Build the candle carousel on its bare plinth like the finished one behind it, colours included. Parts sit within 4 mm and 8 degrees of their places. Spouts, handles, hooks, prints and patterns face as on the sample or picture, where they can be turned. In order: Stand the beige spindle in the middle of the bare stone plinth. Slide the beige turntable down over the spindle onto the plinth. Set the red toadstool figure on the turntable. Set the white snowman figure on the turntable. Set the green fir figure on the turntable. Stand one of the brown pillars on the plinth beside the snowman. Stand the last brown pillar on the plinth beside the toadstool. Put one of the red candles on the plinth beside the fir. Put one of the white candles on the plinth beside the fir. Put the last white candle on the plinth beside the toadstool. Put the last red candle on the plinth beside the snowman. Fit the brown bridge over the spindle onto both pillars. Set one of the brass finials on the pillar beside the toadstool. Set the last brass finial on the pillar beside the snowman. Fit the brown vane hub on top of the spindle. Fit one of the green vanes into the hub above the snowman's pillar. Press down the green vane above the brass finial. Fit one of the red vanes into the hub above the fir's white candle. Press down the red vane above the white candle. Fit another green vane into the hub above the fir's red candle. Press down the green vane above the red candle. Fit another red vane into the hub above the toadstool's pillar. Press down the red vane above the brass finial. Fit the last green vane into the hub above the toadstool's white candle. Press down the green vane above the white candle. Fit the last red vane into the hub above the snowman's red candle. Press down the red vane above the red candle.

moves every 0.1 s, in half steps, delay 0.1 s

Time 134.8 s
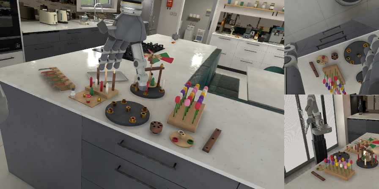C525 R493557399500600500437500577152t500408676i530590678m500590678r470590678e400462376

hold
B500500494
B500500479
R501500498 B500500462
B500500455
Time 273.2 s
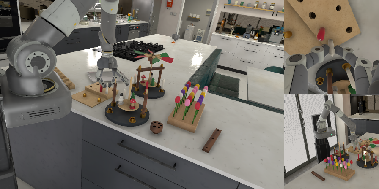C525 R465624524505600503591494541007t500484674i530614665m500514677r470615665e465485452

R500498500i500492505r500492505
R500486500i500492505r500492505
R500472500i500492505r500492505
R501456498
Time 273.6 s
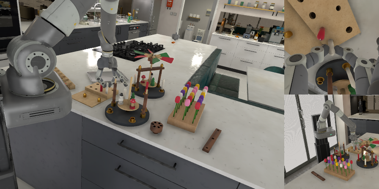C525 R465623524505600503591494541007t500484674i530605671m500514677r470605671e464484452

R500442496
R500426486500504500500
R499418468499508502500
R498420447499514502500
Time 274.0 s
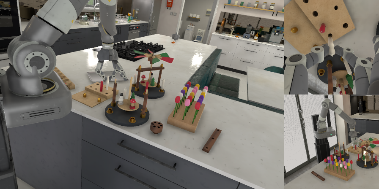C525 R465610522506600503592493540007t500484674i530599675m500514677r470600675e460478444

R501428432498520499500
R504438419498524499500
R510446414499528502500
R519454410499530502500
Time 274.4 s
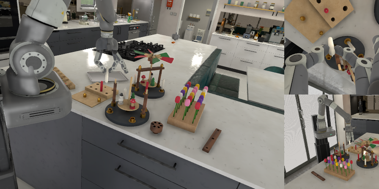C525 R465594508507600503596493527007t500484674i530599675m500514677r470600675e447466428

R527460408499530502500
R536468409497532501500
R547476411497534501500
R558486416499534502500
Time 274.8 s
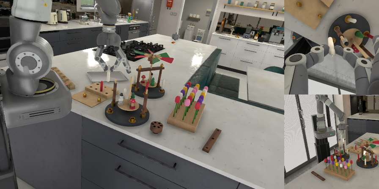C525 R471585488507600501600493503007t500484674i530599675m500514677r470600675e428460415

R568498422499532502500
R574512431497530501500
R578524441497528501500
R577540449498524499500
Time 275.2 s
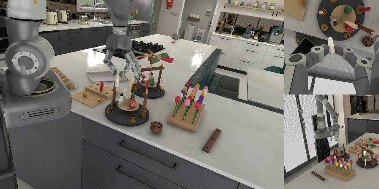C525 R485584471506600500598495479007t500484674i530599675m500514677r470600675e425460412

R575554457498520499500
R565570468498516499500e594520501
R553582479499510497500
R536584488501504498500
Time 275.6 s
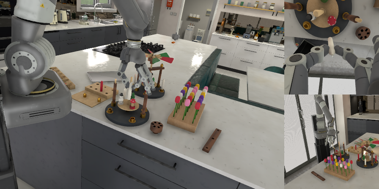C525 R502598461505600498593495462007t500484674i530599675m500514677r470600675e448464413

R520580494
R508562498
R503540499499500497500
R500518500
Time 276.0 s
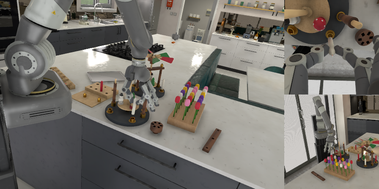C525 R507613459504600498592495462007t500484674i530599675m500514677r470600675e459468415

R499506502
hold
hold
R499504502501500498500
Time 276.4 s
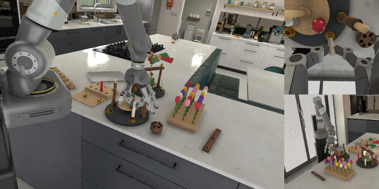C525 R507615459505600498592494461007t500484674i530599675m500514677r470600675e460469416

R497510501
R498512499501500498500
R500512500
R500512500
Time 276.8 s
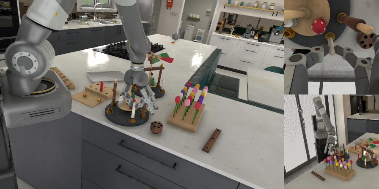C525 R507617459506600498592494461007t500484674i530599675m500514677r470600675e461470417

R500512500
R500514500
R498520499
R498524499
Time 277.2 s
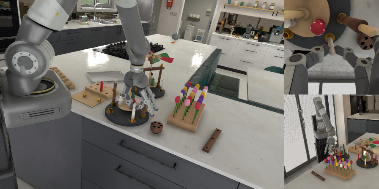C525 R507619460507600499592493461007t500484674i530599675m500515677r470600675e462470418

R498526499
R498530499
R498534499
R497534498
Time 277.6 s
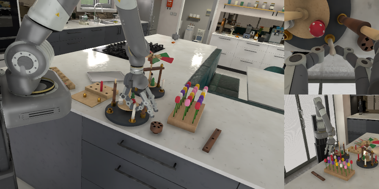C525 R507621460507600499592493461007t500485673i530599675m500515676r470600675e464472419

R497532498
hold
hold
R498516496
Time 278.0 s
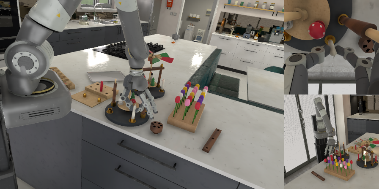C525 R507623460508600499592493462007t500486672i530599675m500516676r470600675e465472420

R498510496
R498506496
R498502496t500518493m500467484r500499500
Rt500506498m500488496r500499500
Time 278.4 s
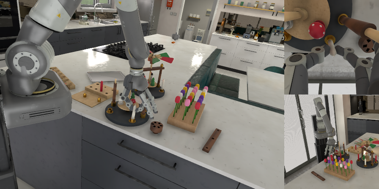C525 R507622460507600499592493462007t500486673i530599675m500516677r470600675e464472419

R498504499t500500499m500501500r500501500
Rt500499499m500502500r500501500
Rt500497499m500502499
Rt500497500m500502500
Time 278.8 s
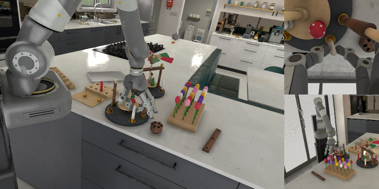C525 R507622460507600499592493461011t500484673i530599675m500519678r470600675e464472419

Rm500501500
Rm500501500
Rt500497501i500510494m500502500r500509494
Rt500495502i500514491m500503500r500517489
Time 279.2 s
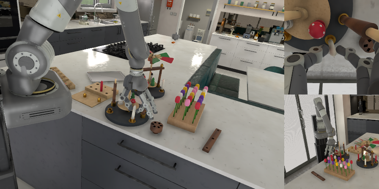C525 R507623460507600499592493461015t500482673i530599675m500520677r470600675e465472419

Rt500494503i500515490m500503501r500518487
Rt500495502i500514490r500514490
Ri500512490r500510492
R500498500t500498501i500509493
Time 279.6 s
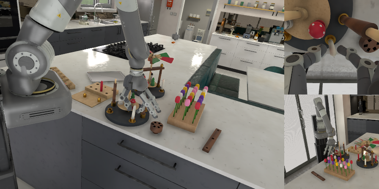C525 R507623460507600499592493461024t500476675i530617663m500523678r470620661e465472419

R500486500r500503497
R500472500i500503498
R500454500t500499500
R499438502r500501499
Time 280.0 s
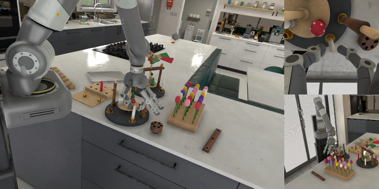C525 R507617460507600499592493461026t500474676i530624658m500523678r470624658e460469417

R496422507500502500500i500501499
R490410512500504500500
R481408526499506502500
R472414541499508502500
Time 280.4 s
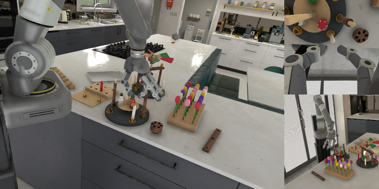C525 R505600462507600499591493459026t500474676i530623658m500523678r470624657e449465414

R461428554499512502500
R454440565499514502500
R446456574499516502500
R444470581499518502500
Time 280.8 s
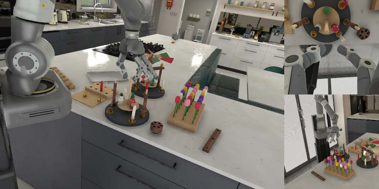C525 R496585474507600497587493451026t500474676i530623658m500523678r470624657e437461414

R443484582501518503500
R441496581502518501500e527508522
R440506583502516501500
R441514581502516501500
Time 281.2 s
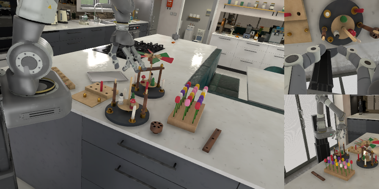C525 R482582492506600496579493439026t500474676i530623658m500523678r470624657e439462419

R441524581502516501500
R442530580502516501500
R445538576502516501500
R447546573502514501500
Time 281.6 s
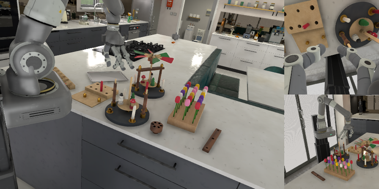C525 R469588510505600496571494429026t500474676i530623658m500523678r470624657e447466429

R449554569502512501500
R455562564502510501500
R463570550502506501500
R472570537e521540553
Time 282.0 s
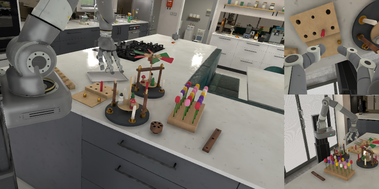C525 R459601525503600495564494423026t500474676i530623658m500523678r470624657e453475445

R487554520503502499500e518528535
R496536507
R500516500
hold
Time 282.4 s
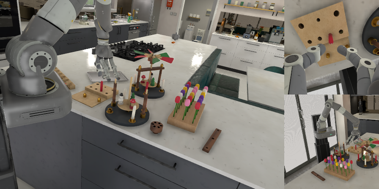C525 R456611529503600496563494423026t500474676i530623658m500523678r470624657e456481454

R501500498
hold
R500502500
R500508500
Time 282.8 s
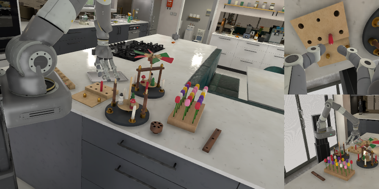C525 R456612529504600496563495423026t500474676i530623658m500523678r470624657e456481454

R500518500
R499534497
R501546498
R500540500
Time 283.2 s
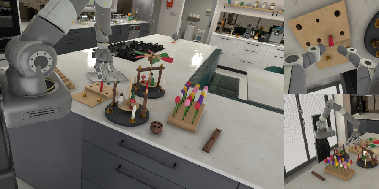C525 R456617529503600496563494423026t500474676i530623658m500523678r470624657e457483456

R500530500
R501520498
R500516500
hold
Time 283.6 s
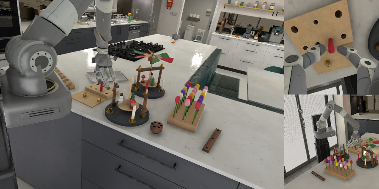C525 R456624529503600496563495423026t500474676i530623658m500523678r470624657e458487460

hold
hold
Rt500505500m500495500
R500500500
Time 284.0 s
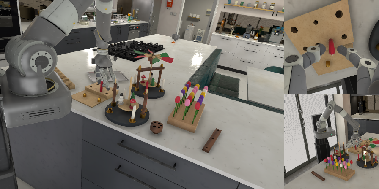C525 R456624529504600496563495423026t500474676i530623658m500523678r470624657e458487460

Rt500505500m500495500
Rt500505500m500495500
Rt500505500m500495500
Rt500505500m500495500
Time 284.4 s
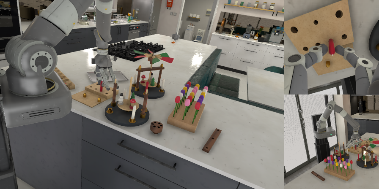C525 R456624529504600496563495423014t500480676i530623658m500517678r470624657e458487460

Rt500501500m500498499
Rt500510496i500499500m500483492r500497503
Rt500520490i500496503m500467482r500493506
Rt500528485i500493506m500458474r500493506
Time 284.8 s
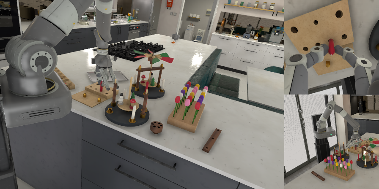C525 R456624529504600496563495423009t500482676i530621660m500515677r470623658e458487460

Ri500493505r500492506
Rt500527486i500495504r500492506
Ri500495503r500492506
Ri500494504r500492505
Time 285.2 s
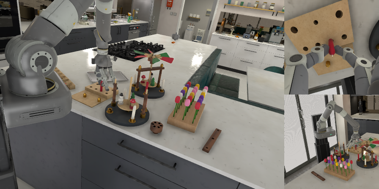C525 R456624529504600496563495423007t500484675i530612667m500514677r470613666e458487460

Rr500492505
R500494500i500494504r500492505
R500482500r500492505
R501464498
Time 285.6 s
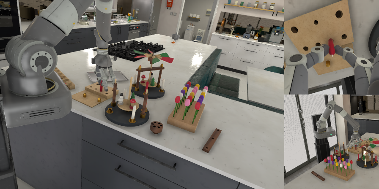C525 R456623529504600496563495423007t500484675i530605672m500514677r470604672e458487460

R499450497i500499500e494480475
R502436494e491472466
R508422484498500499500e484462454
R513418465i500497501
